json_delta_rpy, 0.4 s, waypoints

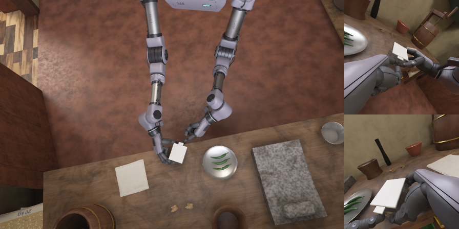R 725 4 752, 11 82 -56, 99 -13 0, 79, tips 15 0 124, 25 94 125, 5 94 125, -11 40 62, -27 38 57. L 595 25 772, -2 -92 -39, -97 -8 24, 0, tips 26 -79 96, 28 -124 115, 5 -35 73, -11 -33 67, -26 -31 62. Camera 919 181 1966, -30 -18 -94, -20 97 -12

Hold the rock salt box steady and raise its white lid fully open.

{"right": {"position": {"x": 0.0, "y": 0.1, "z": -2.0}, "rotation": {"roll": 0.0, "pitch": -0.1, "yaw": 0.0}, "grip": 0.67, "thumb": {"thumb_x": 2.5, "thumb_y": 44.8, "thumb_z": -6.0}, "index": {"index_x": -2.0, "index_y": -22.5, "index_z": 0.2}, "middle": {"middle_x": 0.0, "middle_y": -21.6, "middle_z": -3.0}, "ring": {"ring_x": 0.0, "ring_y": 1.0, "ring_z": -4.9}, "little": {"little_x": 0.0, "little_y": 0.0, "little_z": -3.1}}, "left": {"position": {"x": 2.0, "y": 0.5, "z": 0.0}, "thumb": {"thumb_x": -0.1, "thumb_y": 1.4, "thumb_z": 0.5}, "index": {"index_x": 0.4, "index_y": -2.1, "index_z": -1.9}, "middle": {"middle_x": 0.0, "middle_y": 0.3, "middle_z": -1.1}, "ring": {"ring_x": 0.3, "ring_y": -0.1, "ring_z": 0.0}, "little": {"little_x": 0.2, "little_y": -0.2, "little_z": 0.3}}}
